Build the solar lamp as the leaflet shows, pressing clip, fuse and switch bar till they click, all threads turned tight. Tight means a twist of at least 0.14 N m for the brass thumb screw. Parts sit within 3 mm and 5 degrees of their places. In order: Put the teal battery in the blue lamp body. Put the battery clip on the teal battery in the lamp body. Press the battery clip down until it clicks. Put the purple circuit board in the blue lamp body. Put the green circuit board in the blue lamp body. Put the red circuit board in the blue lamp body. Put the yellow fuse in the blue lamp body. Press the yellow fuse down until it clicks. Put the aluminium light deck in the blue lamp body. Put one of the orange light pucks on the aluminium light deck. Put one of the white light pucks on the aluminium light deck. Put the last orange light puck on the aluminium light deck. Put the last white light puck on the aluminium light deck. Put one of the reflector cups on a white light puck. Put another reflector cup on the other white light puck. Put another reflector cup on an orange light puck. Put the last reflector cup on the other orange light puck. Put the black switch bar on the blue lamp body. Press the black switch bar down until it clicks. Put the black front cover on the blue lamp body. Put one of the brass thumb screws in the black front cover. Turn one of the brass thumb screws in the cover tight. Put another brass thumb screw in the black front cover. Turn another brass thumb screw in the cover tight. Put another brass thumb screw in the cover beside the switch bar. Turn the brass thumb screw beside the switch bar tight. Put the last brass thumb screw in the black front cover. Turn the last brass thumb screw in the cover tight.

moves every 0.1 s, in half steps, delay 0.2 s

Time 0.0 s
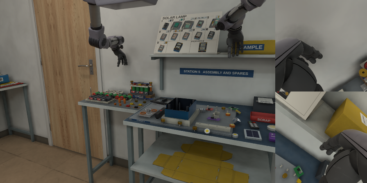C514 R629523537500600500548500588096t515488623i526605624m505606625r484606622l460602603e610450437 L470547686500600500452500412096t515512623i526395624m505394625r484394622l460398603e440496586

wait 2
Rr501490501l500498501
Rr504458494l505476507
Rr505436467l511447495
Rr504447447l512439468
Rr501475456l508459453
Rr500495477l502487464
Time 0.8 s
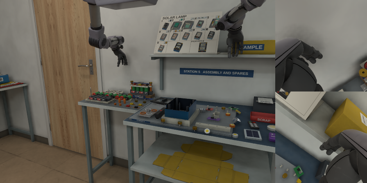C514 R629523537500600500548500588096t515488623i526605624m505606625r488552605l469563607e610450437 L470547686500600500452500412096t515512623i526395624m505394625r484394622l460398603e440496586

Rr500499493l499501484
Rr500500494l500501494
R476508495t500503501i500497501m500496500r500501496l500500496 L491494473
R440518486t500507501i499493501m500493500 L478486431
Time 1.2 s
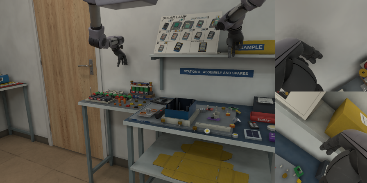C514 R629523537500600500548500588096t515488623i526605624m505606625r489539569l473538563e610450437 L470547686500600500452500412096t515512623i526395624m505394625r484394622l460398603e440496586

R406528479t500510501i499490501m500490500 L463484397
R401528479t500511501i499489500m500489500 L464482391
R404528482t500508500m500495500 L467480395
R405528480t500518501i500493501m500492500r500500498l500500499 L465480394
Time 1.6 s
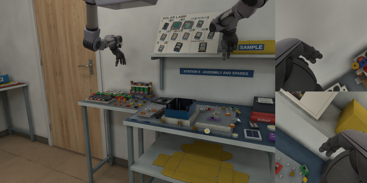C514 R616527534500600500548500588086t515496624i525596626m505598625r489540566l473537560e589473431 L465544671500600501452500412096t515512623i526395624m505394625r484394622l460398603e426501571

R426522484t500500499i500500499m500499500r500501500l500501500 L465480389
R464510491t500500499i500498500m500496500r500500501 L464480391
Rt500512499i500494500m500493500r500501500l500500499 L469480391
Rt500499500i500499500m500498500r500499500l500499500 L468482393
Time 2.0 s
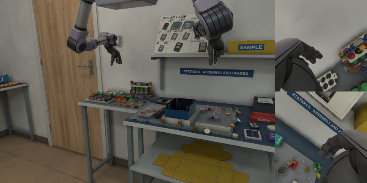C514 R600532531500600500548500588069t515507625i524590626m505591625r489540565l473538559e562489432 L458539649500600501452500412096t515512623i526395624m505394625r484394622l460398603e406498554

Rt500498500 L463482393
R497502501l500500501 L464480396
L466480392
Rr500501500 L465480394
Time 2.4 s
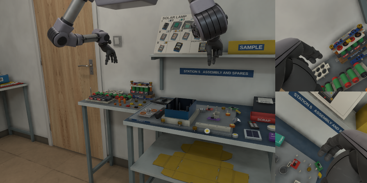C514 R600532530500600500548500588067t515506624i524589625m505589625r489540566l473537559e562488432 L451535627500600501452500412096t515512623i526395624m505394625r484394622l460398603e385483541

L475486419
L491492460
hold
hold
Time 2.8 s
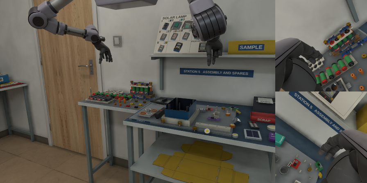C514 R599532531500600500548500588070t515504624i524589625m505589625r489540566l473537560e561489432 L445532609500600501452500413096t515512623i526395624m505394625r484394622l460398603e370463539

R500500500 L497502501
hold
B500501500
B502510500
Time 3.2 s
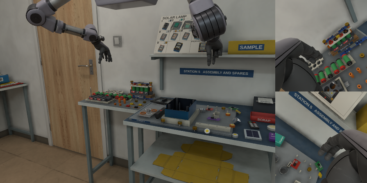C514 R600532531500600500548500588070t515504624i524589625m505589625r489540566l473537560e561489432 L446532608500600500452500412096t515512623i526395624m505394625r484394622l460398603e370462540

B504525500
B507542501
B508552501
B509555501
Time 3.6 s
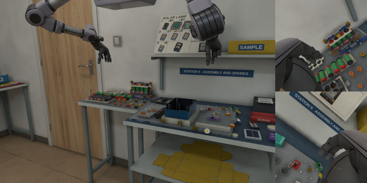C514 R595532534500600500548500588070t515504624i524589625m505589625r489540566l473537560e555489438 L441532612500600500452500412096t515512623i526395624m505394625r484394622l460398603e363462545

B508550501
B507541501
B504526500
hold
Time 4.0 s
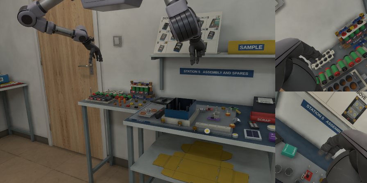C514 R577532548500600500548500588070t515504624i524589625m505589625r489540566l473537560e538489451 L423532626500600500452500412096t515512623i526395624m505394625r484394622l460398603e346462558

hold
hold
hold
hold
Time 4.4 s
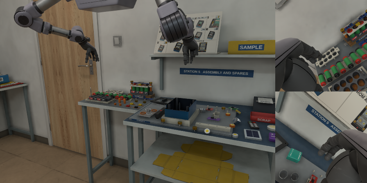C514 R574532551500600500548500588070t515504624i524589625m505589625r489540566l473537560e536489452 L420532628500600500452500412096t515512623i526395624m505394625r484394622l460398603e344462559

hold
hold
R500508500e500508500 L500508500e500508500
R500522500e500522500 L500522500e500522500
R500538500e499538502 L500538500e502542496
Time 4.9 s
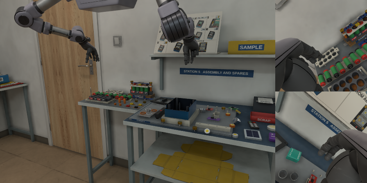C514 R574532551500600500548500588070t515504624i524589625m505589625r489540566l473537560e536489452 L420532628500600500452500412096t515512623i526395624m505394625r484394622l460398603e344463559

R500550500e494548504 L500550500e511564481
R500552500e492548503 L500554500e514570476
R500548500e495544502 L501548498e509558486
R500542500e500544500 L500542500e501544498
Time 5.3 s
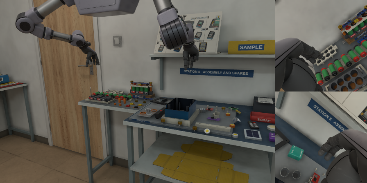C514 R574542551500600500548500588070t515504624i524589625m505589625r489540566l473537560e535498453 L420542628500600500452500412096t515512623i526395624m505394625r484394622l460398603e346474556

R499540502e502542501 L500540500e499540502
R500536500e505540498 L500538500e494534508
R500526500e512534495 L500528500e483510530
R500510500
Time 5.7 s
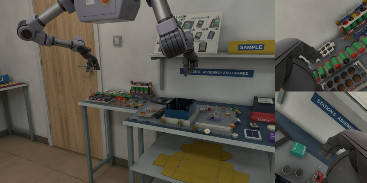C514 R574550551500600500548500588070t515504624i524589625m505589625r489540566l473537560e535507453 L420550628500600500452500412096t515512623i526395624m505394625r484394622l460398603e346483556

hold
hold
hold
L500500500
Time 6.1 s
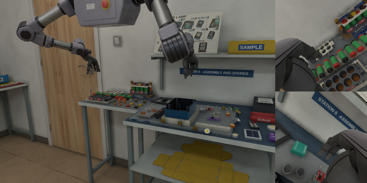C514 R574551551500600500548500588070t515504624i524589625m505589625r489540566l473537560e536509452 L420552628500600500452500412096t515512623i526395624m505394625r484394622l460398603e344482560

R502512510500498500500
R509536536502494501500
R513558560504490502500
R515566570505488503500
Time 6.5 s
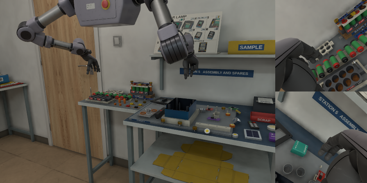C514 R575555553500600500546500589070t515504624i524589625m505589625r489540566l473537560e533513457 L420552628500600500452500412096t515512623i526395624m505394625r484394622l460398603e344482559

R516568568505488503500
R518570569504488502500
R516568568504488500500
R516566568504488500500
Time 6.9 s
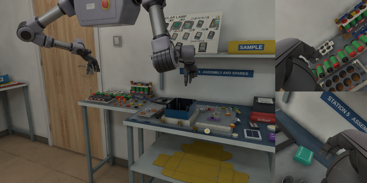C514 R578569568498600503539498592070t515504624i524589625m505589625r489540566l473537560e529523475 L420552628500600500452500412096t515512623i526395624m505394625r484394622l460398603e344482559

R516568568505488503500
R518566569505488503500
R519568567504488500500
R517568566504488500500
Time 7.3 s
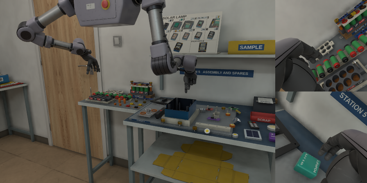C514 R581583582496600506530496595070t515504624i524589625m505589625r489540566l473537560e530528491 L420552628500600500452500412096t515512623i526395624m505394625r484394622l460398603e344482559

R514558558504490500500
R508532533
hold
hold
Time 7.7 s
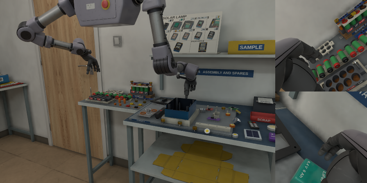C514 R584594594495600508524493597070t515504624i524589625m505589625r489540566l473537560e533529505 L420551628500600500452500412096t515512623i526395624m505394625r484394622l460398603e344482559

hold
hold
R500520500500506500500
R499540502499510502500
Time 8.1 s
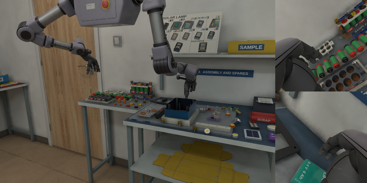C514 R584594593495600508524493597070t515504624i524589625m505589625r489540566l473537560e533529505 L420552628500600500452500412096t515512623i526395624m505394625r484394622l460398603e344482559

R499544502
R501532503
R502516501
hold
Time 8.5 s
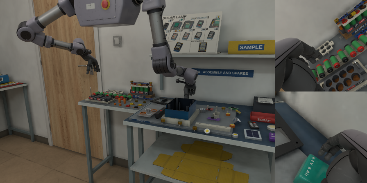C514 R584601594495600508528494596070t515504624i524589625m505589625r489540566l473537560e532529508 L420552628500600500452500412096t515512623i526395624m505394625r484394622l460398603e344482559

hold
Rt500503500i500498500m500498500
Rt500506500i500495500m500495500
hold
Rt500506500i499495500m500495500
Rt500505500i500495500m500495500
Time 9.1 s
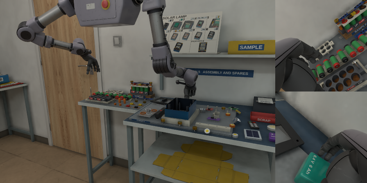C514 R584602594495600508528494596063t515508624i524586625m505586625r489540566l473537560e532529508 L420552628500600500452500412096t515512623i526395624m505394625r484394622l460398603e344482559

Rt500504500i500495500m500495500
Rt500504500i500495500m500495500
Rt500503500i500499500m500499500
Rt501511499i500495500m500496499r500500498l500500498
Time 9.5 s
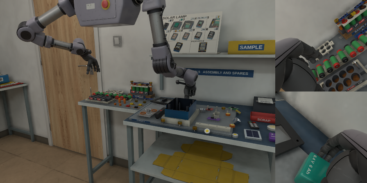C514 R584602594495600508528494596054t515512624i524581625m505581626r489540566l473537560e532529508 L420552628500600500452500412096t515512623i526395624m505394625r484394622l460398603e344482559

Rt501520497i499492499m500492498r500500497
Rt501522497i499490499m500490498l500500497
Rt501523496i499488498m500488497r500500497
R500500500r500500497l500500498
Rt502522496l500500498
Ri499488499r500500497l500500498
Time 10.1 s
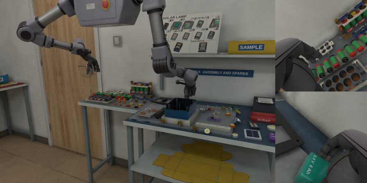C514 R584602594495600508528494596051t514515624i524580625m505580625r489541562l473538557e532529508 L420552628500600500452500412096t515512623i526395624m505394625r484394622l460398603e344482559

R500496500 L500500500
R500474500r500501497l500501498
R500452500
R502460501
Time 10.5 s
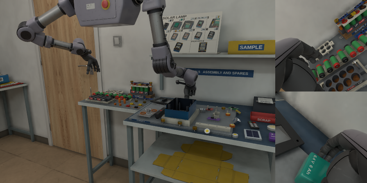C514 R584602594494600508528494596051t514514624i523580625m505580625r489541559l473538555e532529507 L420552628500600500452500412096t515512623i526395624m505394625r484394622l460398603e344482559

R502480501r500501498l500501498
hold
R500498500
hold
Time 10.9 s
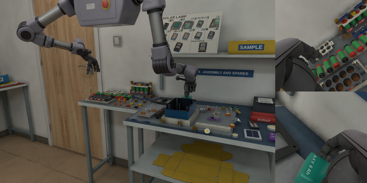C514 R584595594495600508528494596051t514514624i523580625m505580625r488542557l473539553e532529506 L420552628500600500452500412096t515512623i526395624m505394625r484394622l460398603e344482559

Rt503523496r500501500l500501499
hold
R502500501
hold
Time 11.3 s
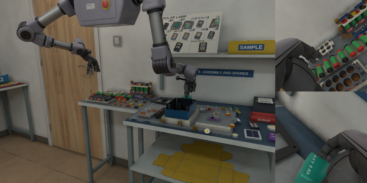C514 R584595594495600508528494596051t515514624i523580625m505580625r488543556l472540551e532529506 L420552628500600500452500412096t515512623i526395624m505394625r484394622l460398603e344482559

hold
hold
B497503500
B490513500
B480524500
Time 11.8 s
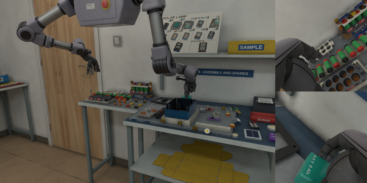C514 R584595594495600508528494596051t515514624i523580625m505580625r488543556l472540551e532529506 L420552628500600500452500412096t515512623i526395624m505394625r484394622l460398603e344482559

B475531500
B477529500
R503498499 B486518500
hold
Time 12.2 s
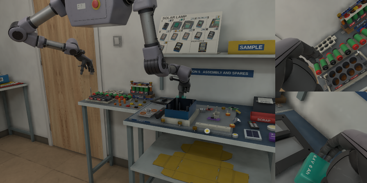C514 R569596591494600508528494596051t515514624i523580625m505580625r488543556l472540551e518529503 L405552625500600500452500412096t515512623i526395624m505394625r484394622l460398603e330482557

hold
hold
hold
hold
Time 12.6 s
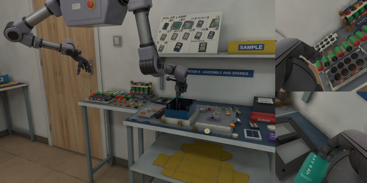C514 R568595591495600508528494596051t515514624i523580625m505580625r488543556l472540551e516529503 L404552625500600500452500412096t515512623i526395624m505394625r484394622l460398603e328482556

hold
R501478489500512500500
R498460477500524500500
R496456467500532500500
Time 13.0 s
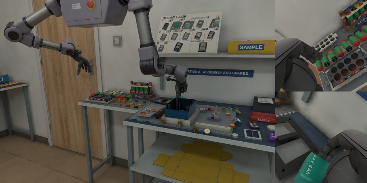C514 R568594590495600508531494595051t515514624i523580626m505580625r488543556l472540551e515529502 L404552625500600500452500412096t515512623i526395624m505394625r484394622l460398603e329482556

R498462463500538500500
R500464464500540500500
R499462462500540500500
R498464463500538500500
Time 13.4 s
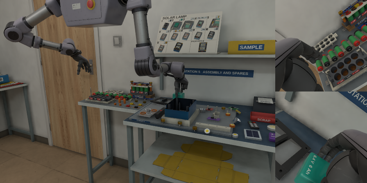C514 R568586583497600509554494584051t515514624i523580626m505580625r488543556l472540551e508529494 L404552625500600500452500412096t515512623i526395624m505394625r484394622l460398603e328482556

R498464463500538500500
R500464464500540500500
R499464462498540499500
R498468463498540499500
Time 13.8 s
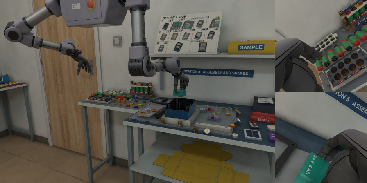C514 R568579575500599510575494566051t515514624i523580626m505580625r488543556l472540551e501529490 L404552625500600500452500412096t515512623i526395624m505394625r484394622l460398603e328482556

R498472463500540500500
R498484463500538500500
R498492463500538500500
R498498463498538499500
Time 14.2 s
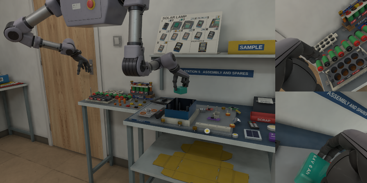C514 R567573567503599510590493542051t515514624i523580626m505580625r488543556l472540551e495528487 L404552625500600500452500412096t515512623i526395624m505394625r484394622l460398603e328482556

R498500463498540499500
R498500463500540500500
R498500463500538500500
R498498463500538500500
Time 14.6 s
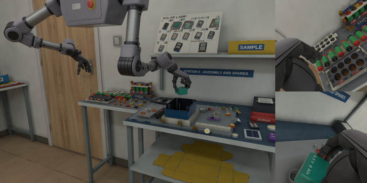C514 R567573560505599509599493516051t515514624i523580626m505580625r488543556l472540551e490527487 L404552625500600500452500412096t515512623i526395624m505394625r484394622l460398603e328482556

R498500463500540500500
R498500463500540500500
R500500464497538501500
R500502464497538501500
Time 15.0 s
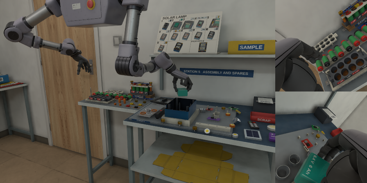C514 R567574552508599507599493488051t515514624i523580626m505580625r488543556l472540551e488527487 L404552625500600500452500412096t515512623i526395624m505394625r484394622l460398603e328482556

R500508464500540500500
R498532463500538500500
R499558466498536499500
R499568479498524499500
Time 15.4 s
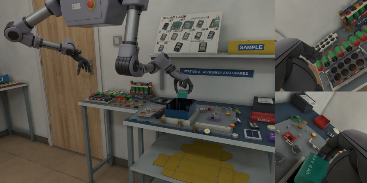C514 R566577544509599505592494461051t515514624i523580626m505580625r488543556l472540551e489527487 L404552625500600500452500412096t515512623i526395624m505394625r484394622l460398603e328482556

R500564491500510500500
R501564498
R500558500
R500536500
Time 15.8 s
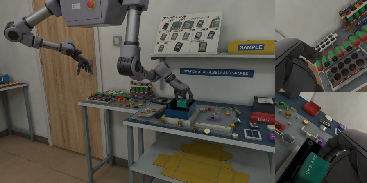C514 R566591541509600503587493451051t515514624i523580626m505580625r488543556l472540551e491528489 L404552625500600500452500412096t515512623i526395624m505394625r484394622l460398603e328482556

R500512500
hold
hold
hold
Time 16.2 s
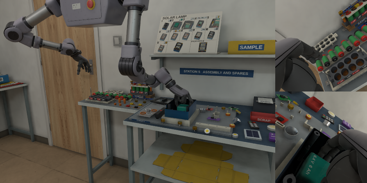C514 R566596541509600503587493451051t515514624i523580626m505580625r488543556l472540551e492528489 L404552625500600500452500412096t515512623i526395624m505394625r484394622l460398603e329482556

hold
Rm500489498
R500496500
hold
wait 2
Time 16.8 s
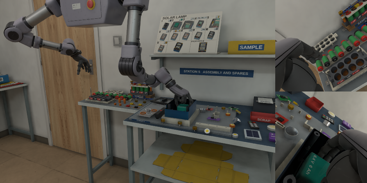C514 R566595541509600503587493451051t515514624i523580626m505580625r488543556l472540551e492528489 L404552625500600500452500412096t515512623i526395624m505394625r484394622l460398603e328482556

R499502502
R499506502
R498506504
hold
R500500500
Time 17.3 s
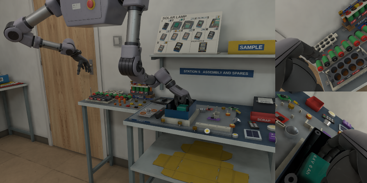C514 R566596542509600503587493451051t515514624i523580626m505580625r488543556l472540551e492528490 L404552625500600500452500412096t515512623i526395624m505394625r484394622l460398603e328482556

R501504498
R501508498
R500510500
R499510502
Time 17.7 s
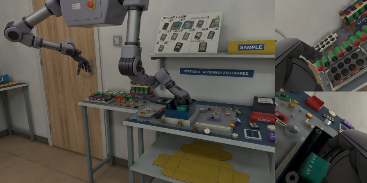C514 R566598541509600503587493451051t515514624i523580626m505580625r488543556l472540551e492528490 L404552625500600500452500412096t515512623i526395624m505394625r484394622l460398603e328482556

R500510500
R500510500
R500510500
R502506501
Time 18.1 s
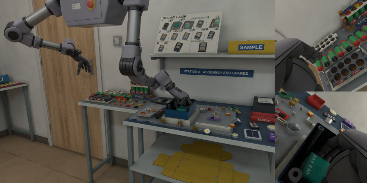C514 R566600542509600503587493451051t515514624i523580626m505580625r488543556l472540551e492528491 L404552625500600500452500412096t515512623i526395624m505394625r484394622l460398603e328482556

R500504500499500502500
R500498500
R500498500500500500500
hold
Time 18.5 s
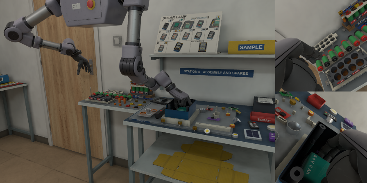C514 R566600542509600503587494451051t515514624i523580626m505580625r488543556l472540551e493528491 L404552625500600500452500412096t515512623i526395624m505394625r484394622l460398603e329482556

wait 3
R500500500t501512498i500494499m500495499
Rt499500500i500499500m500499500
Rt500499500i500501500m500501500
hold
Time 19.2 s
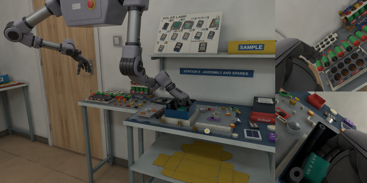C514 R566601542509600503587494451052t515513624i524580625m505580625r488543556l472540551e493528491 L404552625500600500452500412096t515512623i526395624m505394625r484394622l460398603e328482556

Rt501500500i500501500m500501500
Rt500499500i500501500m500501500
Rt500496500i500504500m500504500
hold
Ri500502500m500502500r500499502l500499502
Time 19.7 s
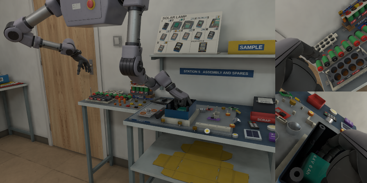C514 R566600542509600503587494451056t515511624i524582626m505582626r488543556l472540551e493528491 L404552625500600500452500412096t515512623i526395624m505394625r484394622l460398603e328482556

Rt500499500r500498504l500498504
hold
hold
R500480500r500500501
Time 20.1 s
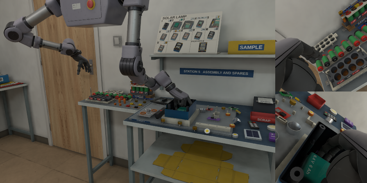C514 R566600542509600503587494451061t515508624i524585626m505585626r488542558l473539554e493528491 L404552625500600500452500412096t515512623i526395624m505394625r484394622l460398603e328482556

R500460500
R500446500
R500440500
R500436500t500501500r500499503l500500502
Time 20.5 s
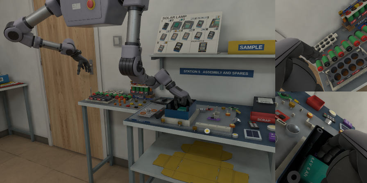C514 R566595542509600503587494451062t515508624i524585626m505585626r488541560l473538555e491528489 L404552625500600500452500412096t515512623i526395624m505394625r484394622l460398603e328482556

R500440500r500499504l500500503
R500460500r500499505l500499504
R500484500
hold
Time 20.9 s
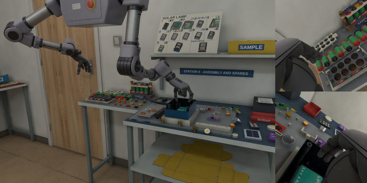C514 R566583542509600503587494451061t515509624i524585626m505585626r489540563l473538557e490527488 L404552625500600500452500412096t515512623i526395624m505394625r484394622l460398603e328482556

Rr500500501
hold
Rt500498500i500503500m500495498
Rt500492501i501509501m500481489
Rt500484500i501516500m500463469
Rt501482499i502516499m500465456
